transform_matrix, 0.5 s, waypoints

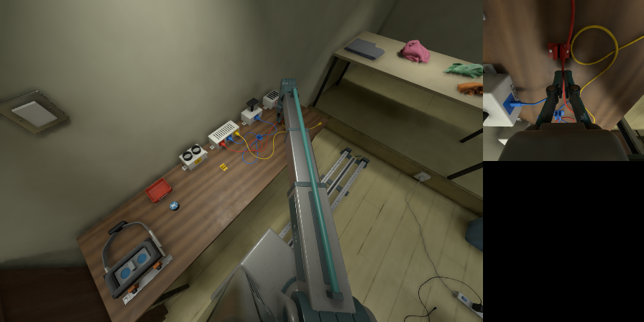R 706 583 45, 0 0 -100, 9 -100 0, 3. Base. Camera 4 219 768, 37 37 -85, 70 -71 0
matrix: 0.996 0.089 0.002 0.706 0.089 -0.996 -0.001 0.583 0.002 0.001 -1.000 0.045; gripper: 0.003
base: 0.000 0.000 0.000

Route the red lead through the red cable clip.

matrix: 1.000 0.001 0.002 0.713 0.001 -1.000 0.000 0.595 0.002 0.000 -1.000 0.046; gripper: 0.000
